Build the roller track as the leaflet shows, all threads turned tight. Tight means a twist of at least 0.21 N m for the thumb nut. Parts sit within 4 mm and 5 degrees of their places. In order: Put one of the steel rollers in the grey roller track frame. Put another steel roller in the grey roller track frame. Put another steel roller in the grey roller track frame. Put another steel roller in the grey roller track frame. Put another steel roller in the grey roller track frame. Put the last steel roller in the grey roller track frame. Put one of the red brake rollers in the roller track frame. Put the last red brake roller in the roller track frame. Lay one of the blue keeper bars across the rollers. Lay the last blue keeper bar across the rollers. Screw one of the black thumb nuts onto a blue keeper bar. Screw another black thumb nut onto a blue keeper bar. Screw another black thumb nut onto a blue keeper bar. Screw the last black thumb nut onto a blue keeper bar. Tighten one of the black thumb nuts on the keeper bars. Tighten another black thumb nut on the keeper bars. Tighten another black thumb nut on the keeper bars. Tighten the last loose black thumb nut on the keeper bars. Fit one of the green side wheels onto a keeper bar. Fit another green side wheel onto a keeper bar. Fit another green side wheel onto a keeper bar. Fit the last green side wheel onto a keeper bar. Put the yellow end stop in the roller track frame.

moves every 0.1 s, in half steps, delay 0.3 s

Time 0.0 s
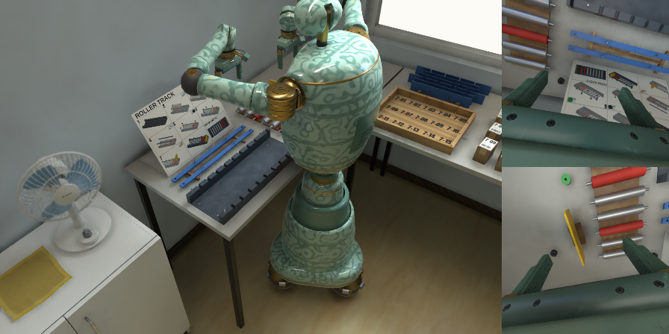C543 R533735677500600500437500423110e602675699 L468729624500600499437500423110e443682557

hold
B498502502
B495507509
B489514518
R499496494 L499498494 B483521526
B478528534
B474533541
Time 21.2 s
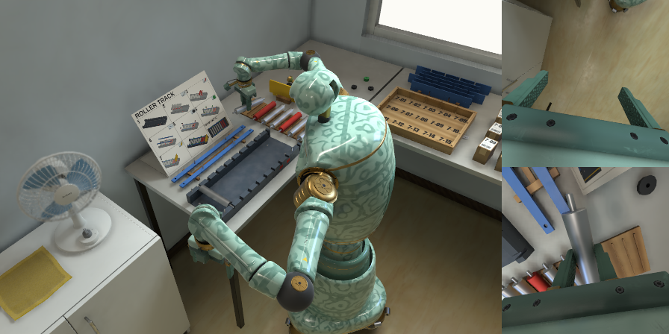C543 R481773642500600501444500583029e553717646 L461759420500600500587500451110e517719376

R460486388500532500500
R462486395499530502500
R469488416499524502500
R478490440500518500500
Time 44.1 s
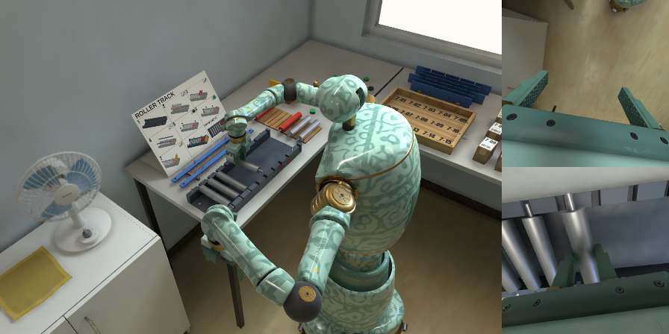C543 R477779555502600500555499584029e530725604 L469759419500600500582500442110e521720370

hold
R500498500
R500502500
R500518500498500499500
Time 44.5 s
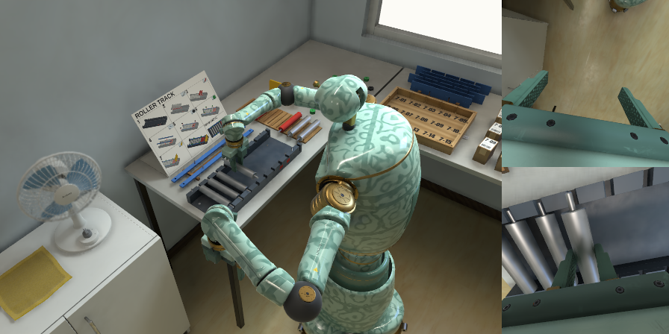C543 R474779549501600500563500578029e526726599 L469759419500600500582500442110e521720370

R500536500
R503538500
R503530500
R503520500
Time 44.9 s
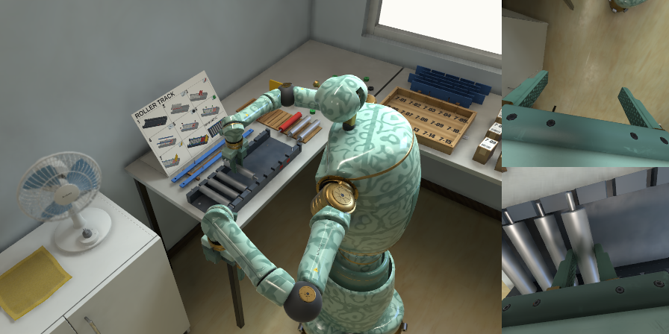C543 R473782549501600499563500578029e526727599 L469759419500600500582500442110e521720370

R500512500
R500504500500500500500
hold
hold
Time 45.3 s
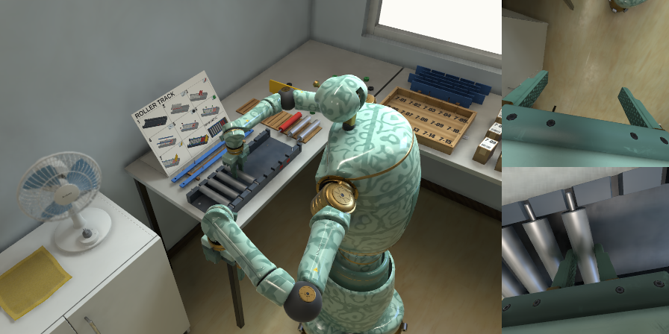C543 R474788549501600499563500577029e527731598 L469759419500600500582500442110e521720370

R503500500500500500511
hold
hold
R500500500
R500484500
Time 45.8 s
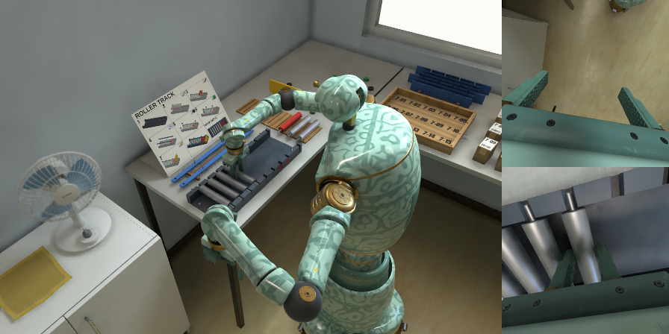C543 R474788549501600499563500577040e527731598 L469759419500600500582500442110e521720370

R500458500
R505428506500496500500
R515408517500492500500
R532414537500480500500
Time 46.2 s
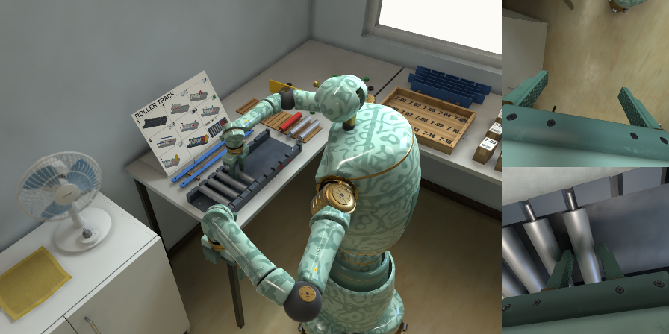C543 R474786549501600499563500577040e526731598 L469759419500600500582500442110e521720370

R555442566500464500500
R572472583498452499500
R580490592498448499500
R582498594501448498500
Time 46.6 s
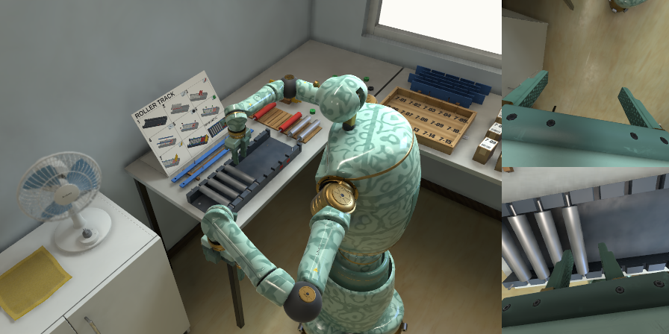C543 R478769555501600499554500584040e529720603 L469759419500600500582500442110e521720370

R580500592501448498500
R582500594501446498500
R582500594500446500500
R583500595501446498500
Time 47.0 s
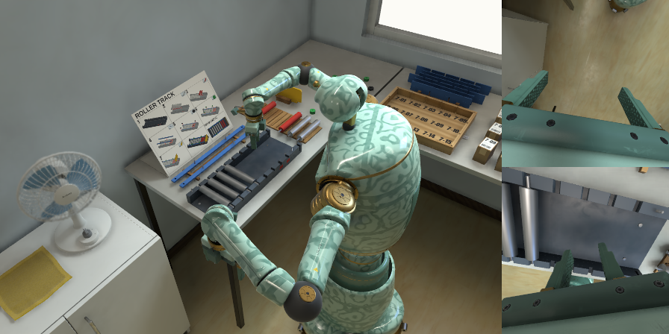C543 R495767574500600499520500598040e546716620 L469759419500600500582500442110e521720370

R582500594501446498500
R580500592501448498500
R581500595501448498500
R582502596501446498500
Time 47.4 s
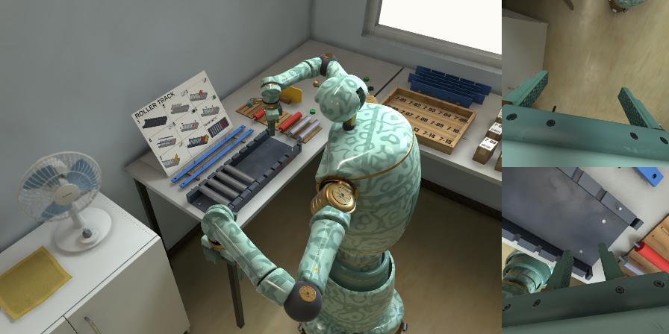C543 R512767593500600500481500598040e570714631 L470759419500600500582500442110e521720370

R582504594501446498500
R577516587501452498500
R567540577501458498500
R550554556501468498500
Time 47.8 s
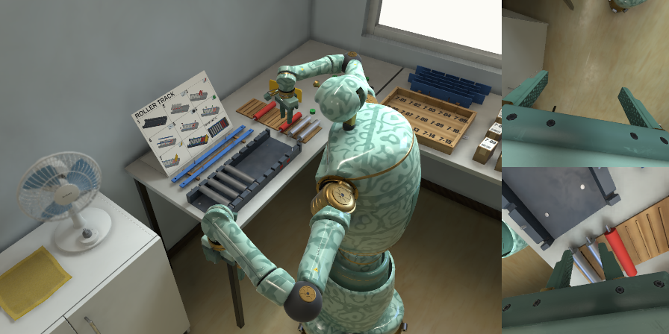C543 R529767613500600500445500584040e595715634 L470759419500600500582500442110e521720370

R528556532501482498500
R511542511
hold
hold
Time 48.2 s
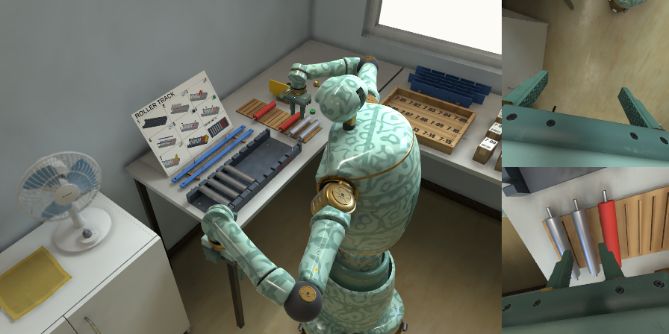C543 R541776627500600500424500566040e612719632 L470759419500600500582500442110e521720370

R500498500
hold
R500510500
R500528500
R500542500
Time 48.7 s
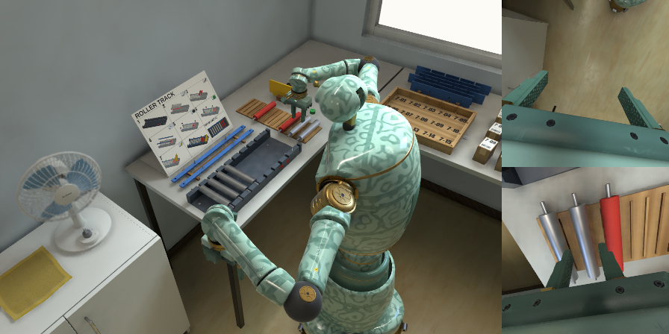C543 R541780627500600500424500565040e613719631 L470759419500600500582500442110e521720370

R501548498
R501542498
R500534500
R500522500
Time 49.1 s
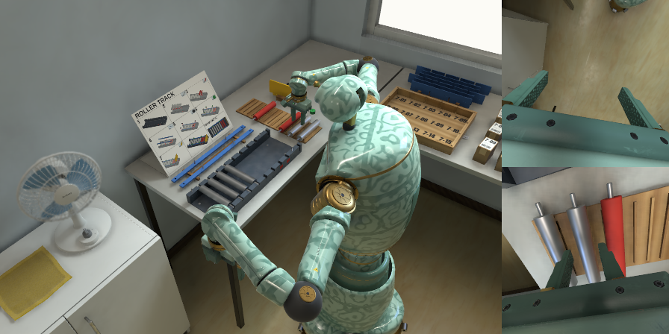C543 R541785627500600500424500565040e612720632 L470759419500600500582500442110e521720370

hold
hold
hold
R503500500502500501460
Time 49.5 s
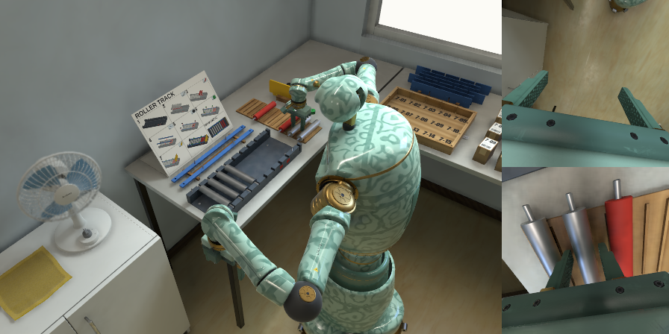C543 R541793627500600500424500565040e611720632 L470759419500600500582500442110e521720370

hold
hold
hold
R500484500
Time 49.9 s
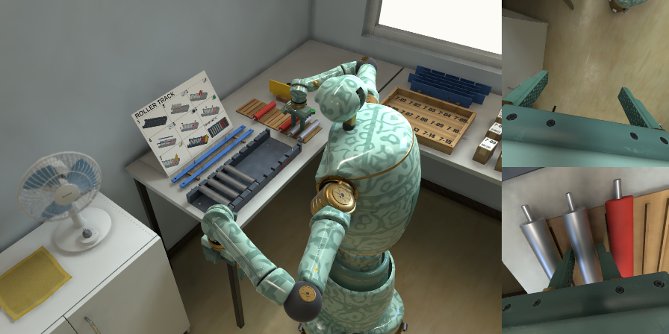C543 R541793627500600501424499565029e611720632 L469759419500600500582500442110e521720370

R500458500
R490432490499506502500
R476418472500516500500
R456436449500532500500
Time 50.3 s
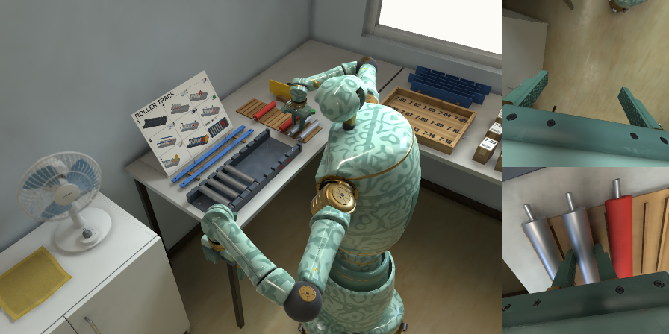C543 R541792627500600501424499565029e612720632 L469759419500600500582500442110e521720370

R433470426500548500500
R420494410500558500500e389486513
R418502404500560500500e384486506
R419502405499560502500
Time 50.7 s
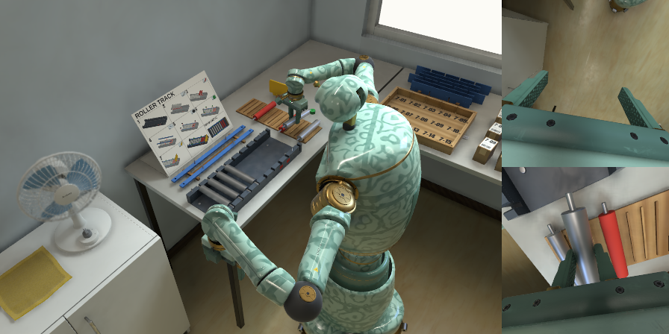C543 R535777620500600501436499577029e608719633 L470759419500600500582500442110e521720370

R419504405499562502500
R418502406499562502500
R418502404499560502500
R418502404499560502500
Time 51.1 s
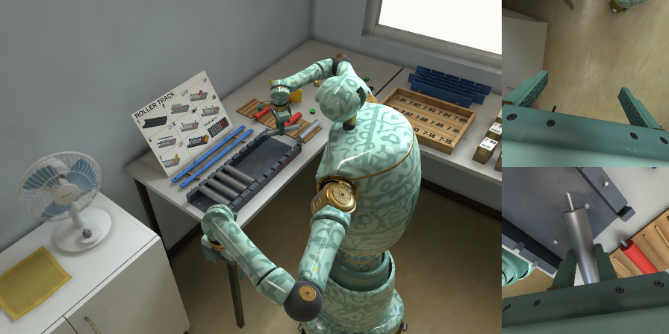C543 R518778600501600501475500597029e584717634 L470759419500600500582500442110e521719370

R418502404500562500500
R421502406500560500500
R423502410500558503500
R433502423500550503500
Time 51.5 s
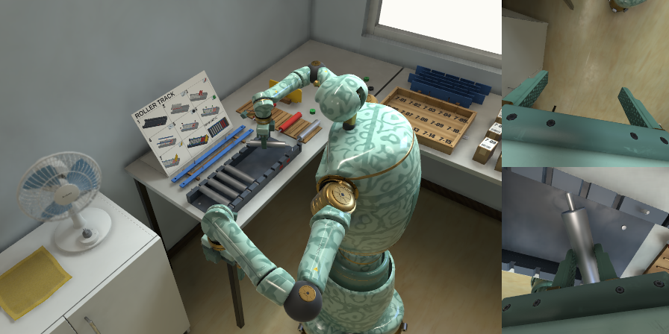C543 R500778580502600500520500598029e558720627 L469759419500600500582500442110e521719370

R448502440500540500500
R467500462500526500500
R485500483
hold
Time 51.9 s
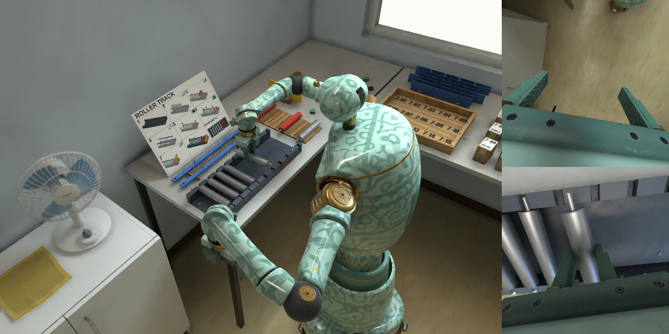C543 R485779562502600500556499583029e538723614 L469759419500600500582500442110e521719370

hold
hold
R500516500499500502500
R498534499
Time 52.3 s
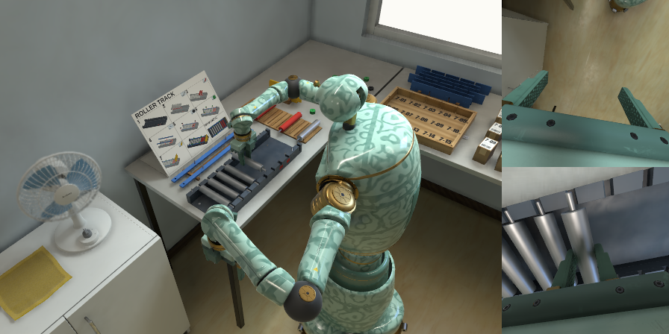C543 R482779559502600500563499578029e534724609 L469759419500600500582500442110e521719370

R500538500
R500530500
R501520498
R501512498
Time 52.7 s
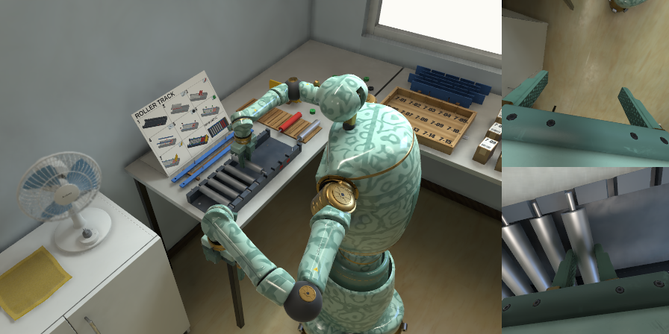C543 R482784559501600499563500578029e534727609 L469759419500600500582500442110e521719370

hold
hold
hold
R503500500500500500511
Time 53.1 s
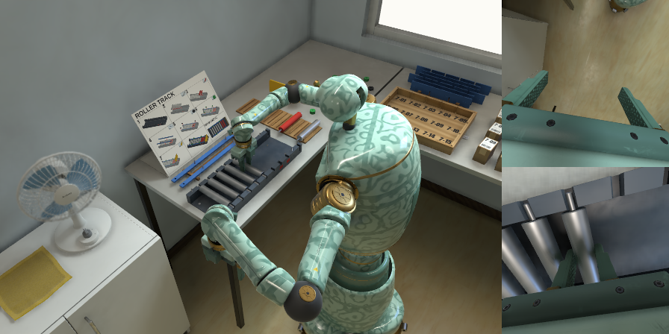C543 R481788559501600499563500578029e534730608 L469759419500600500582500442110e521719370

hold
hold
R500498500
R500484500
R500456500
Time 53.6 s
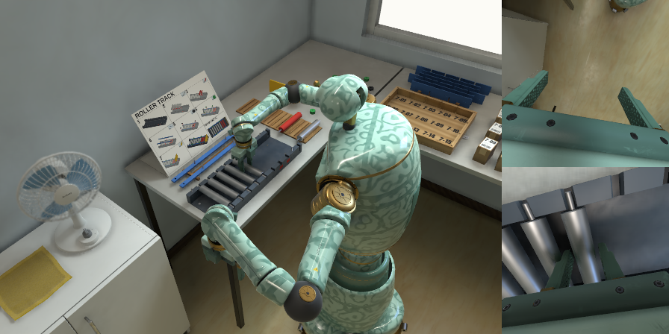C543 R482788559501600499563500578040e534730608 L469759419500600500582500442110e521719370

R506428505499496502500
R517406513498490499500
R539414535498476499500
R564442557500458500500
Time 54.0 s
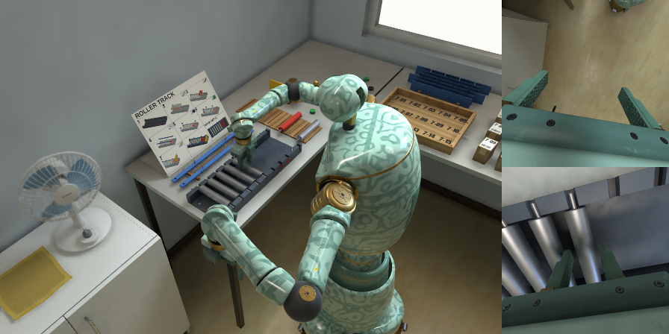C543 R482782559501600499563500578040e534727609 L469759419500600500582500442110e521719370

R587472574500446500500
R594490581500442500500
R596498582500440500500
R596500582501440498500
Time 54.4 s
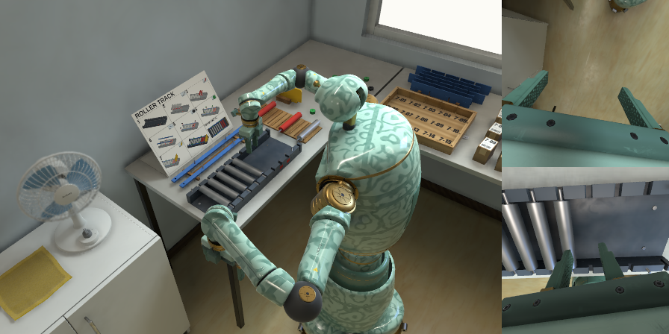C543 R492767568500600499544501590040e541717616 L469759419500600500582500442110e521719370

R596500582501440498500
R596500582501438498500
R598500583501438498500
R596500582501440498500
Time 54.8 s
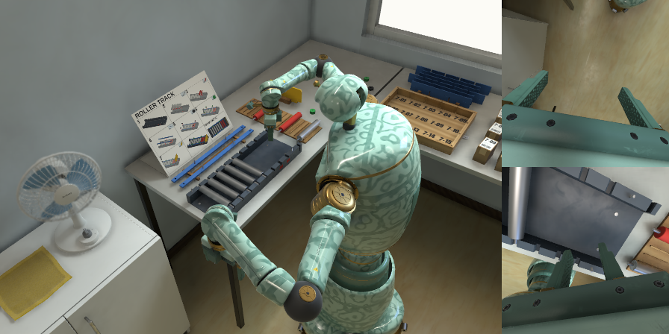C543 R512767585500600499502501600040e564714630 L469759419500600500582500442110e521719370

R596502582501440498500
R596504582500440497500
R591516578500444497500
R580540570502450497500
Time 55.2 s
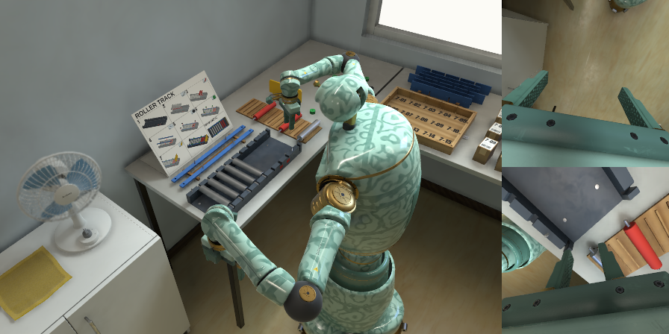C543 R531767602500600499459500591040e593714634 L470759419500600500582500442110e521719370

R558554550502464497500
R535556527501480498500
R514542511
hold
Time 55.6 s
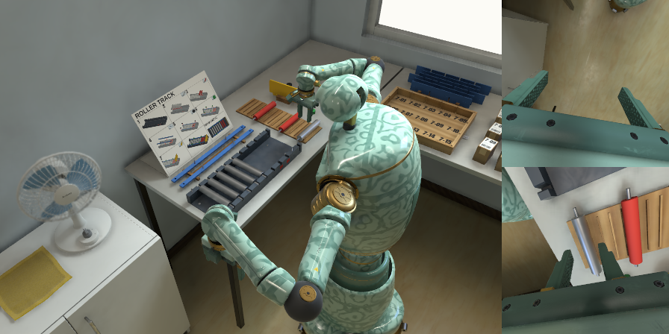C543 R549772617500600499427501569040e618719630 L470759419500600500582500442110e521719370

R500504500
R501500498500498500500e500506500
Re500506500
R500500500500500500500
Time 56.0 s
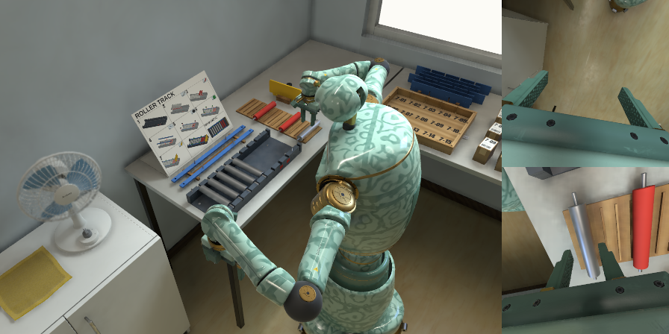C543 R552779619501600500424501565040e623720628 L470759419500600500582500442110e521719370

R500498500
R500510500
R498530499502502501500
R498544499
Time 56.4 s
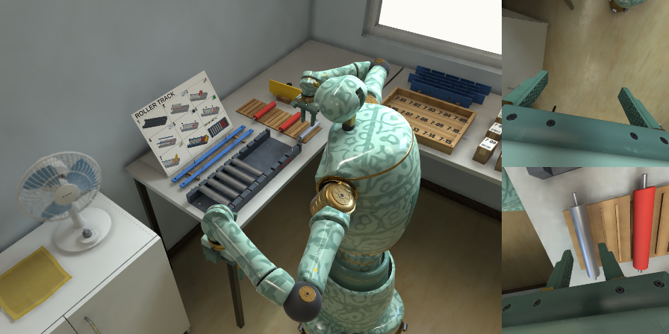C543 R551780619501600500423501564040e623721628 L469759419500600500582500442110e521720370

R500546500
R500542500
R500534500
R500522500
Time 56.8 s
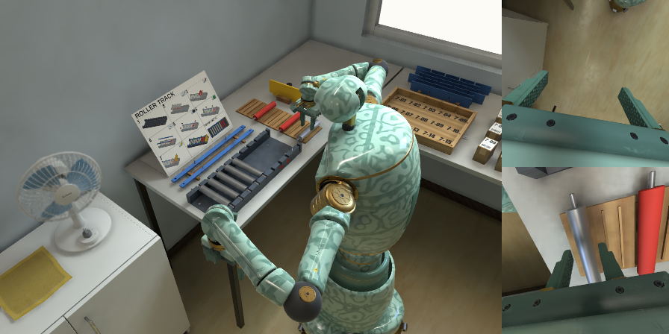C543 R551785619500600500424500565040e622721628 L469759419500600500582500442110e521720370

hold
hold
hold
R501500498500500500460
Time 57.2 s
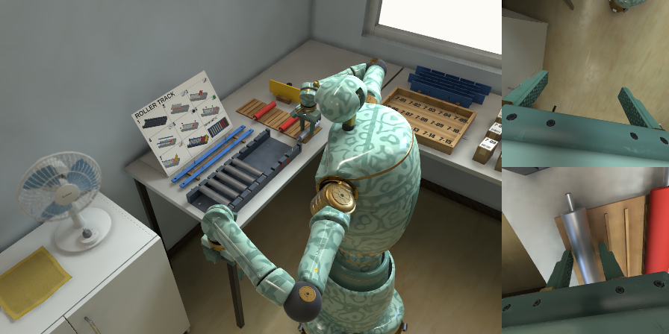C543 R551793619500600500424500565040e621721629 L469759419500600500582500442110e521720370

hold
hold
hold
R500484500
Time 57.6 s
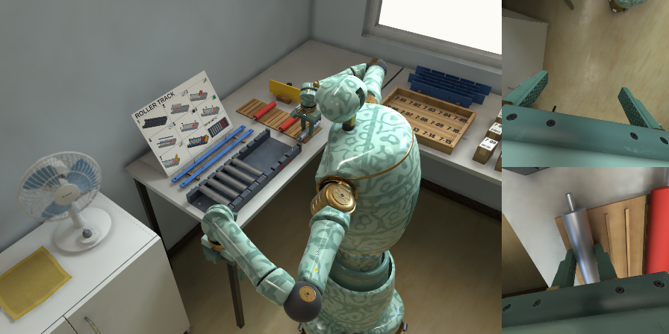C543 R551793619500600501424500565029e621721629 L470759419500600500582500442110e521720370

R500456500
R489432491500508500500
R468420476500522500500
R443436453500540500500
R419470435500556500500e393484531
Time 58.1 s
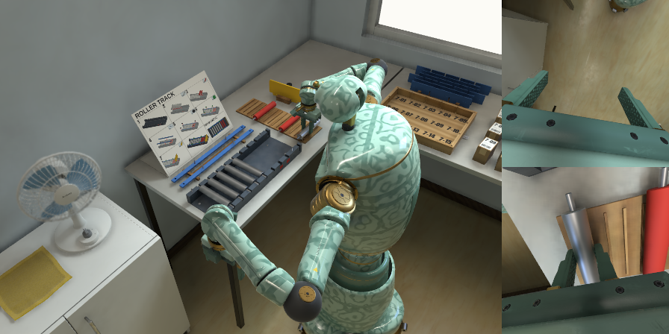C543 R551789619500600500424500565029e622721629 L469759419500600500582500442110e521720370

R406496422499566502500e369476525
R403504420500570503500
R403504420500570503500
R401504419499570502500
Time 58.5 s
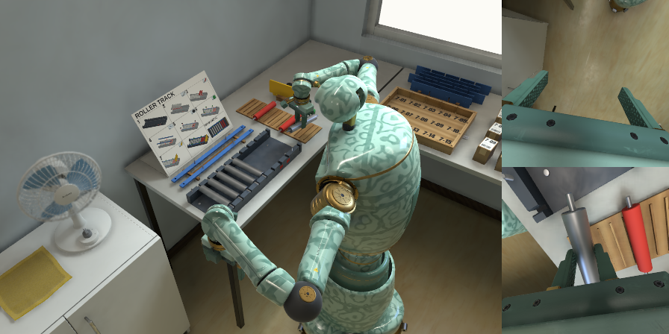C543 R540777610501600500445500583029e608719633 L470759419500600500582500442110e521720370

R401504419499570502500
R402504417499572502500
R406504419499570502500
R406504422499568502500
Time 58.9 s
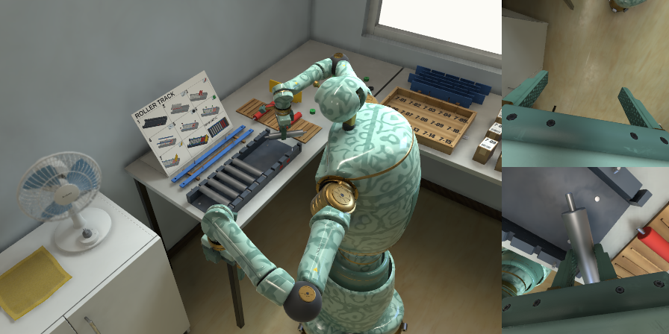C543 R519778593501600500493500600029e578715633 L469759419500600500582500442110e521720370

R419502432499558502500
R438502447499546502500
R460500467499530502500
R481500488
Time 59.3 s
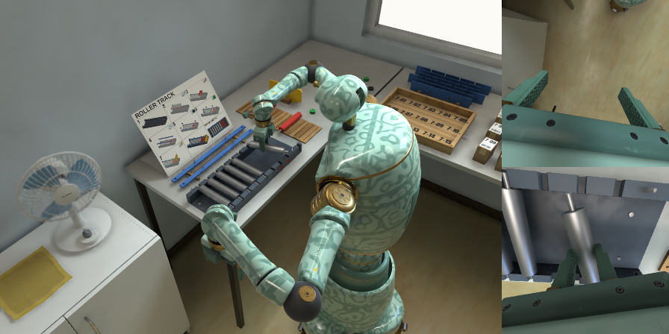C543 R499779576501600500543500590029e552719624 L469759419500600500582500442110e521720370

R496500499
R502500501500500500500
hold
R500508500
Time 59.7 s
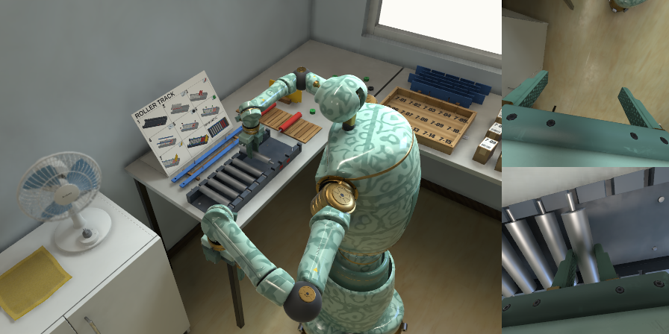C543 R490779568501600499563500578029e543721618 L469759419500600500582500442110e521720370

R500526500
R500538500500502500500
R502534501
R503524500
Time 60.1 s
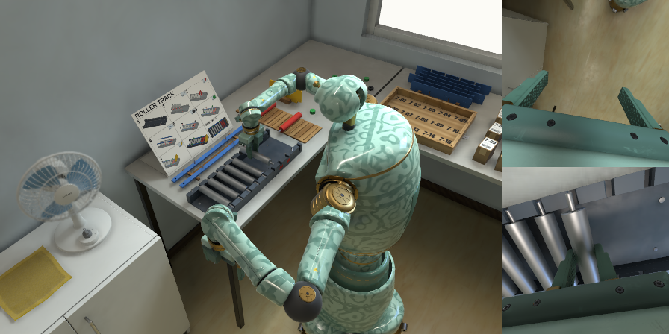C543 R490780569501600499563500578029e543721618 L469759419500600500582500442110e521720370

R501514498
R501508498
hold
R502500501
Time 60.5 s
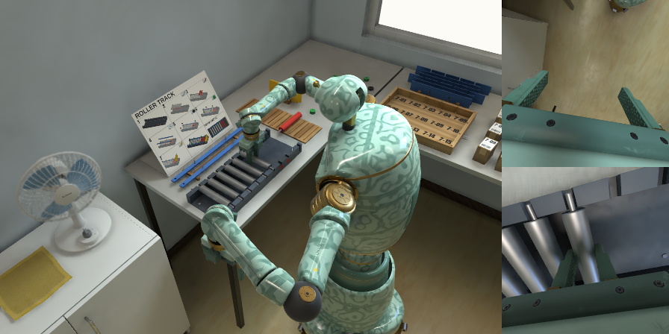C543 R489787569501600499564500577029e543725617 L469759419500600500582500442110e521720370

hold
hold
R500500500501500498511
hold
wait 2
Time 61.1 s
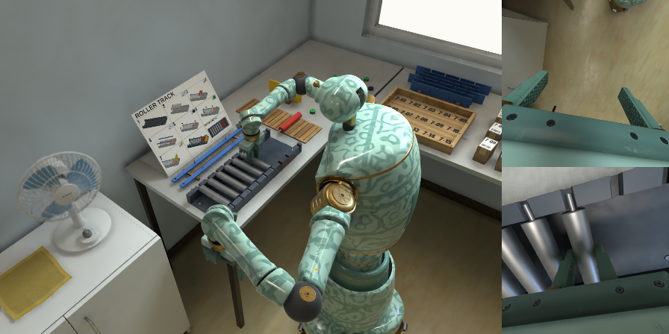C543 R489788569501600499564500577029e543726617 L469759419500600500582500442110e521720370

R503484500
R502458501
R504430508500496500500
R511406519499488502500
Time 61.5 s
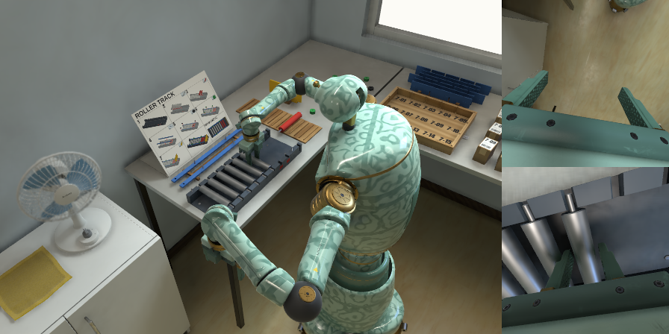C543 R489788569502600500564499577040e542726617 L469759419500600500582500442110e521720370

R528414542500470500500
R548442575500450500500
R562474596500436500500
R566492604500432500500
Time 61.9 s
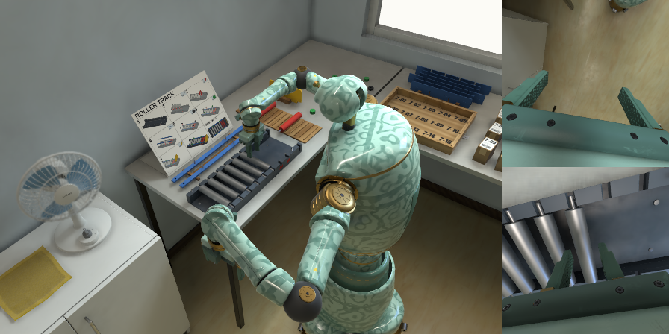C543 R490775570501600499561500580040e544718619 L469759419500600500582500442110e521720370

R566498604501430498500
R568500605501430498500
R568500605501430498500
R567500607501430498500
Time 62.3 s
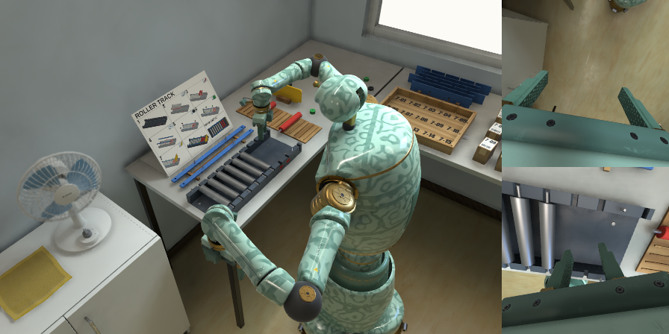C543 R502767589500600500523500597040e562712629 L470759419500600500582500442110e521720370

R567502607501428498500
R567502607501430498500
R564516600501434498500
R557540587501442498500
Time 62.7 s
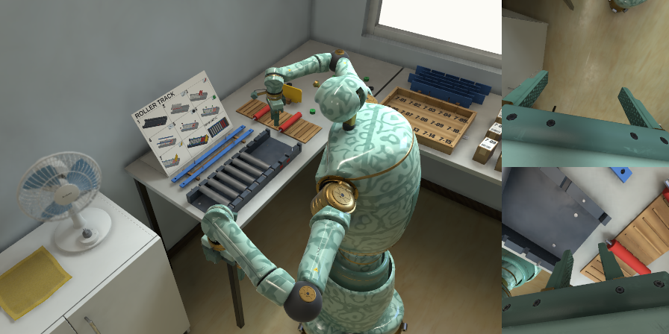C543 R516767610500600500472500596040e584711634 L470759419500600500582500442110e521720370

R541556565503458500500
R523556536503478500500
R510542513501492498500
hold
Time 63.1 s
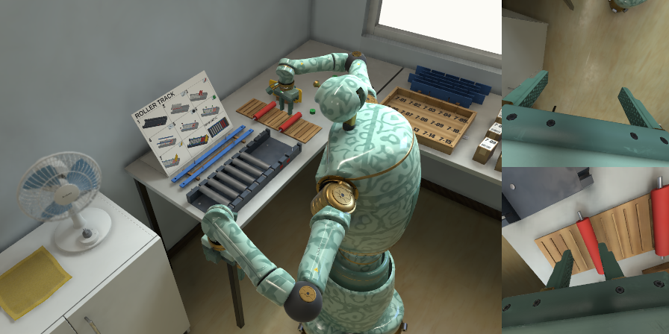C543 R529771631500600500430500572040e601715634 L470759419500600500582500442110e521720370

hold
hold
R498520499
R497540500
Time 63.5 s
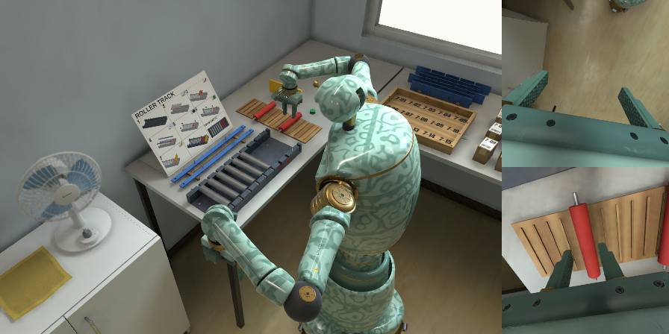C543 R532780635500600500424500564040e604717634 L469759419500600500582500442110e521720370

R498548499499500502500
R500544500
R503538500
R501528498
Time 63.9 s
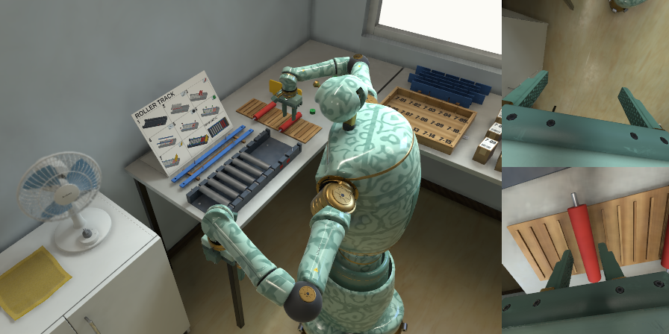C543 R531784636500600501424500565040e603718634 L470759419500600500582500442110e521720370

R500514500
R500504500
hold
hold
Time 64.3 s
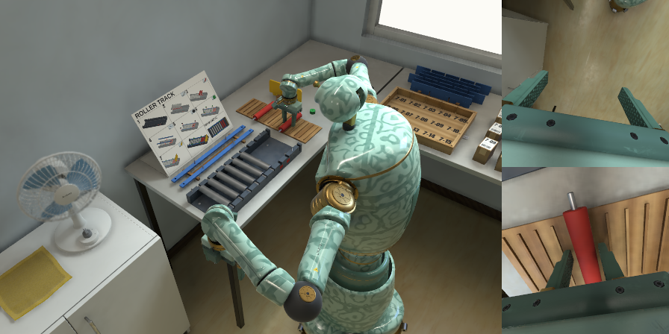C543 R531792635500600500424500565040e601719634 L470759419500600500582500442110e521720370

R500498500500500500460
hold
hold
hold
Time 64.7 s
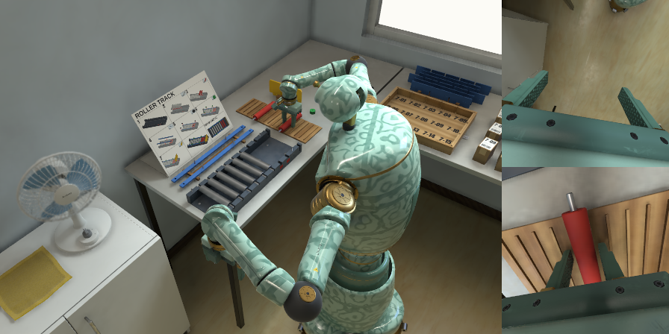C543 R531793635500600500424500565040e601719634 L470759419500600500582500442110e521720370

R503484500
R502456501
R493432489502508501500e504482501
R480420470502524501500
